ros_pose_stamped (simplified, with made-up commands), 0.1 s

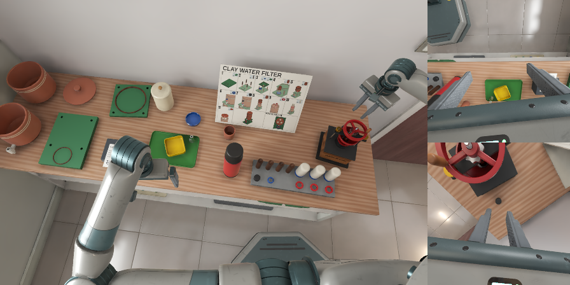R 693 -238 863, 1 0 -100, 84 55 0, 35. L 363 563 994, 0 0 -100, 0 100 0, 128. Base. Camera 140 375 1827, 40 0 -92, -1 -100 0
right_pose: {position: {x: 0.6930, y: -0.2382, z: 0.8627}, orientation: {x: 0.475, y: 0.880, z: 0.000, w: 0.004}}
right_gripper: {position: 0.0348}
left_pose: {position: {x: 0.3627, y: 0.5628, z: 0.9938}, orientation: {x: 0.000, y: -1.000, z: 0.001, w: 0.001}}
left_gripper: {position: 0.1280}
base: {forward: 0.0000, left: 0.0000, turn_left: 0.000}

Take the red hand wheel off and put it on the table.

right_pose: {position: {x: 0.6803, y: -0.2306, z: 0.9388}, orientation: {x: 0.619, y: 0.785, z: -0.002, w: 0.001}}
left_pose: {position: {x: 0.3630, y: 0.5628, z: 0.9940}, orientation: {x: 0.000, y: -1.000, z: 0.001, w: 0.001}}
base: {forward: 0.0000, left: 0.0001, turn_left: 0.000}
